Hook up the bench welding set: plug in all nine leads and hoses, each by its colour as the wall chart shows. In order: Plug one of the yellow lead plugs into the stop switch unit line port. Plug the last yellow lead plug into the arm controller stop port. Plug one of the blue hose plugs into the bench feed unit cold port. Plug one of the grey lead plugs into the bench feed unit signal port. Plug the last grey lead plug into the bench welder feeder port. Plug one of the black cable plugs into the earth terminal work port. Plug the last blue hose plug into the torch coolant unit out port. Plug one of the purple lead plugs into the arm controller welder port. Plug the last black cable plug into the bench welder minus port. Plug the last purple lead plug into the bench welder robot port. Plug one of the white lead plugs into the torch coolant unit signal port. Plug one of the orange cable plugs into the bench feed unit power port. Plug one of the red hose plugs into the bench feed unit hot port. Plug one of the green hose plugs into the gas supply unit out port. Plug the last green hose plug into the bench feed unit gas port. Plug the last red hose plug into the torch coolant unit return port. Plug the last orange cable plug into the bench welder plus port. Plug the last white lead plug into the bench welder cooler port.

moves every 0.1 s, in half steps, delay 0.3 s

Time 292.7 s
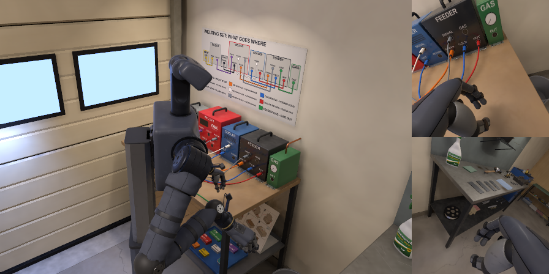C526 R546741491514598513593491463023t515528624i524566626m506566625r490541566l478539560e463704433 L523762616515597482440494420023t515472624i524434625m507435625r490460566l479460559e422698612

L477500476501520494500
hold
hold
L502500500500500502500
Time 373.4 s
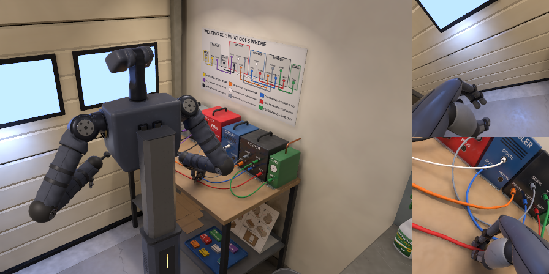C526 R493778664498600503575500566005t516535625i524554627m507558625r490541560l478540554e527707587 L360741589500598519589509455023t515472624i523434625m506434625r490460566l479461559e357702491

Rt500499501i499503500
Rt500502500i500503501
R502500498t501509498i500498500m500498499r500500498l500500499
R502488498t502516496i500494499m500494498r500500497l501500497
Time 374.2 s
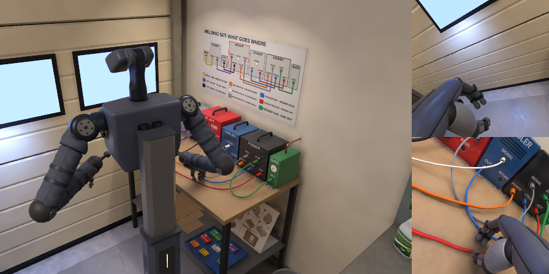C526 R493775664498600503575500566007t516541621i523566624m506561623r490540564l479539557e528706587 L360741589500598519589509455023t515472624i523434625m506434625r490460566l479461559e357702491

R435464553508488508500e481520547
R422480564510486510500t499495501r500500502l500500501e466528552
R419490566511486513500l500500501e460528550
R420494564511486513500e458526548
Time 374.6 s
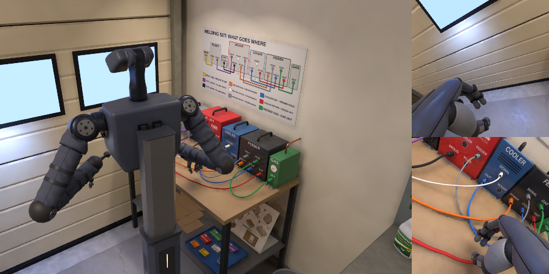C526 R484764671494600507571500570022t515529624i524566626m506566625r490540565l479539558e526709593 L360740588500598519589509455023t515472624i523434625m506434625r490460566l479461559e357702491

R420496562509486512500e456524549
R440496546508490510500e467516536
R473498520
hold
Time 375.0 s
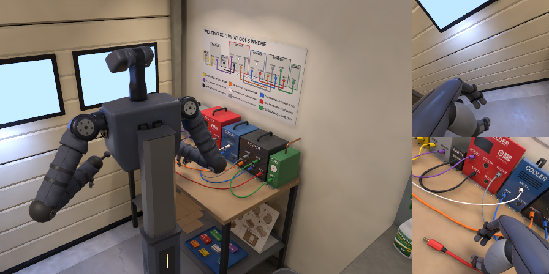C526 R466762686484598513564500577024t515527624i524566626m506566625r490540566l479539559e517715604 L360741589500598519589509455023t515472624i523434625m506434625r490460566l479461559e357702491

hold
hold
hold
R469522518494508490500
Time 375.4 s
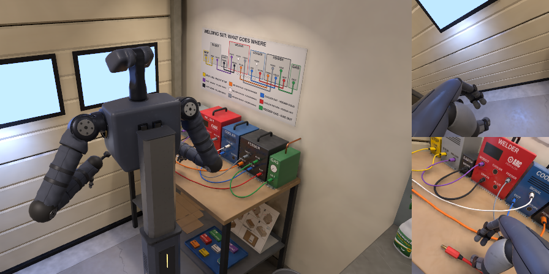C526 R462762688481597515562500578024t515527624i524566626m506566625r490540566l479539559e515716606 L360740589500598519589509455023t515472624i523434625m506434625r490460566l479461559e357702491

R442546530490514481500
R449558525491510486500
R477562511495504493500
R496554501
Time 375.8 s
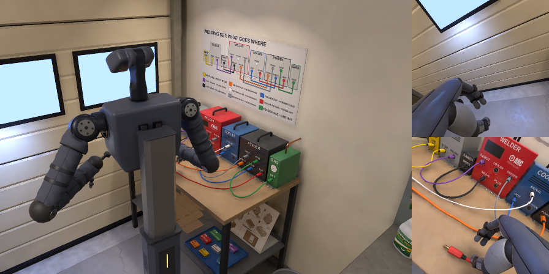C526 R456767692488599512566499575024t515527624i524566626m506566625r490540566l479539559e504719611 L360740588500598519589509455023t515472624i523434625m506434625r490460566l479461559e357702491

R503538497e497500503
R503520497
hold
hold
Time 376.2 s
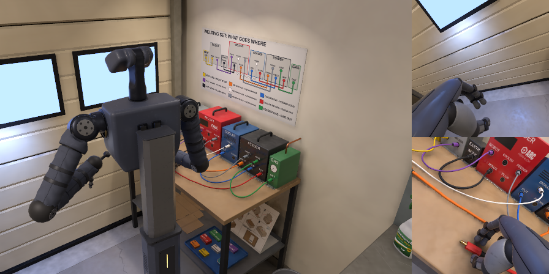C526 R453778693492599510568498574023t515527624i524566626m506566625r490540566l479539559e498721613 L360740589500598519589509455023t515472624i523434625m506434625r490460566l479461559e357702491

hold
Rt501503501i500495500m501498501
Rt501504501i500494500m500497501
Rt501505500i500494500m500496501
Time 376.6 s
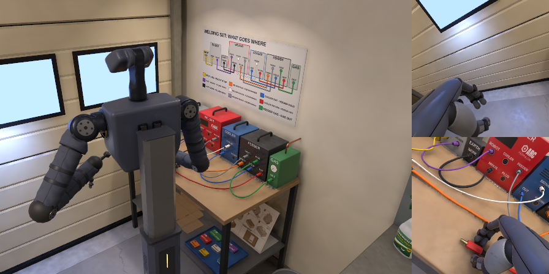C526 R453778693492599510568498574023t514528624i524566626m506566624r490540566l479539559e498720614 L360741588500598519589509455023t515472624i523434625m506434625r490460566l479461559e357702491

Rt501507499i500494499m500495500
Rt500507499i500494499m500495500
Rt500501500i500499500
Rm500496501
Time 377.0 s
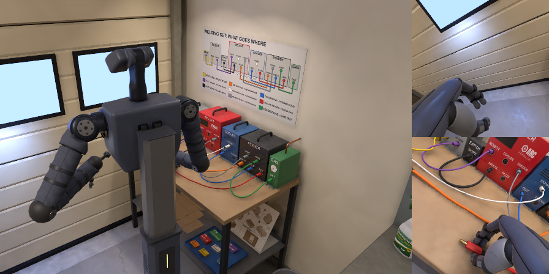C526 R453778693492599510568498574014t515531625i524559626m506562625r490540566l479539559e498720614 L360741588500598519589509455023t515472624i523434625m506434625r490460566l479461559e357702491

Rt501508498i499496499m500498499r500500499
Rt502516495i498492497m500496498r500500497l500500498
Rt502523492i498489496m499493496
Rt502521493r500500497l501500497
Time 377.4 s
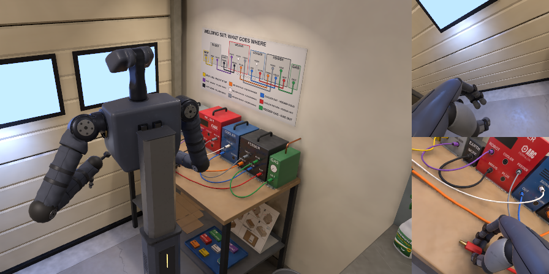C526 R453778693492599511568498574013t515531625i524559626m506558625r490540566l479539559e498720614 L360741588500598519589509455023t515472624i523434625m506434625r490460566l479461559e357702491

Rr500500497
Rl501501498
Rr500500497l500500498
hold
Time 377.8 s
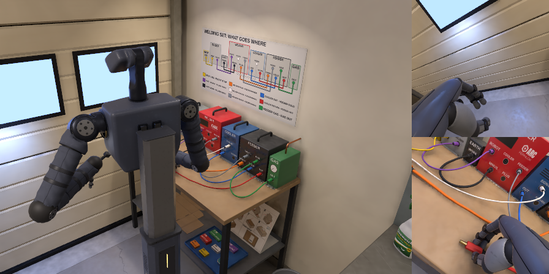C526 R453778693492599510568498574010t514533624i524557625m506558624r491540563l479539557e498721614 L360741588500598519589509455023t515472624i523434625m506434625r490460566l479461559e357702491

R504504501r499500497l500500498
R504488501
R506466501500502500500
R514444503500512502500r500501498l500501498
R521436505495524503500
R527444508494530507500
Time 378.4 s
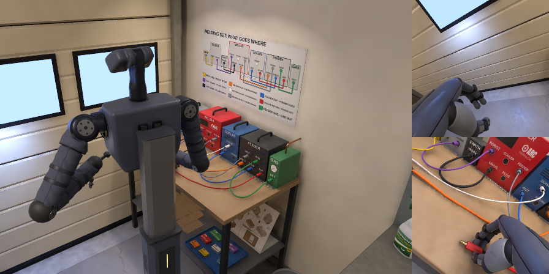C526 R453778693492599510568498574010t514533624i524557625m506558624r490540558l479540553e499721614 L360741589500598519589509455023t515472624i523434625m506434625r490460566l479461559e357702491

R533458510494534507500r500502499l500501499
R535466510494536507500
R532470512494536509500e486500515
R535472510496536509500
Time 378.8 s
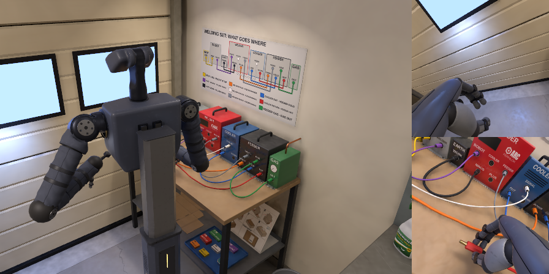C526 R458765694490599509578502562010t514533624i524557625m506558624r490541557l478541551e498721614 L360740589500598519589509455023t515472624i523434625m506434625r490460566l479461559e357702491

R535472510496536507500
R535474510496534507500
R535476508496534507500
R537476509498536508500
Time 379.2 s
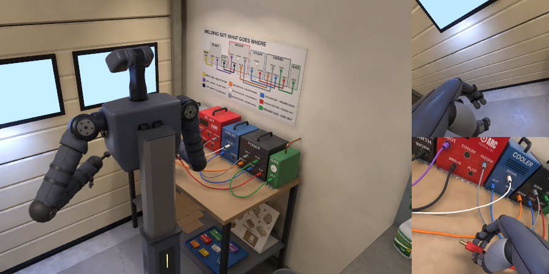C526 R465758696486599509592510538010t514533624i524557625m506559624r490542556l478542551e494721616 L360740589500598519589509455023t515472624i523434625m506434625r490460566l479461559e357702491

R539478507498536510500
R542480506500536510500
R542482506500536508500
R546482506500536508500
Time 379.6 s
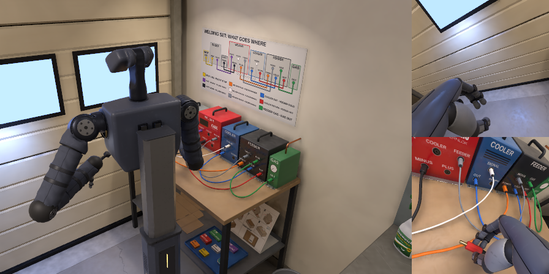C526 R474752698481598512598518509010t514533624i524557625m506559624r490542556l478542551e490721619 L360741589500598519589509455023t515472624i523434625m506434625r490460566l479461559e357702491

R548484505502536509500e472500508
R553488502502534509500e458502503
R558494499502534509500e464500504
R566498497503536507500e486498507
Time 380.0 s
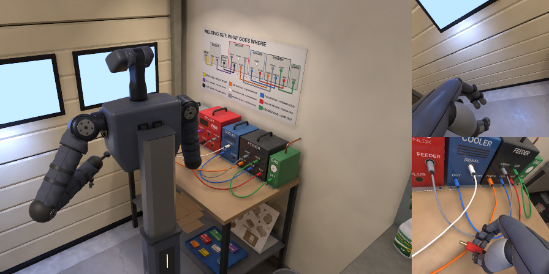C526 R482748700478596517596524485010t514533624i524557625m506559624r490542556l478542551e488721621 L360741589500598519589509455023t515472624i523434625m506434625r490460566l479461559e357702491

R573502494503536507500
R583508495505536507500
R589516496505536507500
R593530499505534507500
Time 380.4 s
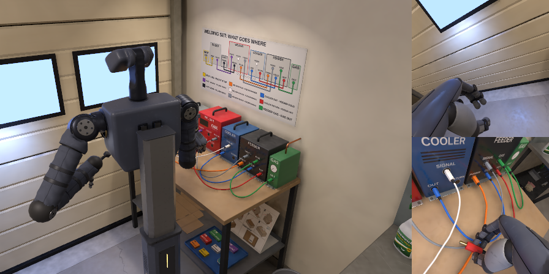C526 R497747700477594526585532458010t514533624i524557625m506559624r490542556l478542551e482721622 L360741589500598519589509455023t515472624i523434625m506434625r490460566l479461559e357702491

R591542505507532506500
R585556513505526503500
R575568523503518503500e532490524
R562572526502512500500e533488526
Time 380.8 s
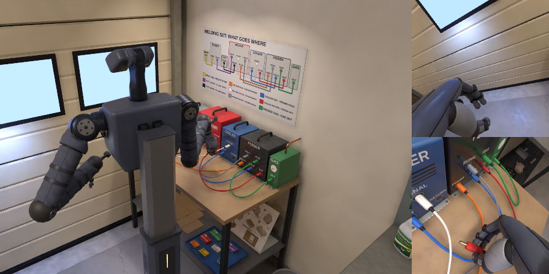C526 R517752700479591535569539439010t514533624i524557625m506559624r490542556l478542551e486720625 L360741589500598519589509455023t515472624i523434625m506434625r490460566l479461559e357702491

R549566526502510500500
R529538515
R509512504t504520493i498489496m500492497r499501500
hold
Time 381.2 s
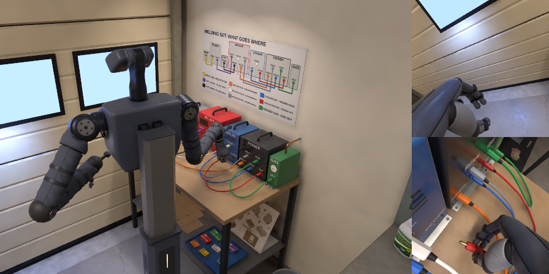C526 R533767704482590540559542431010t514533624i524557625m506559624r490542556l478542551e492717631 L360740589500598519589509454023t515472624i523434625m506434625r490460566l479461559e357702491

R498498500
hold
hold
R520498513498510502500
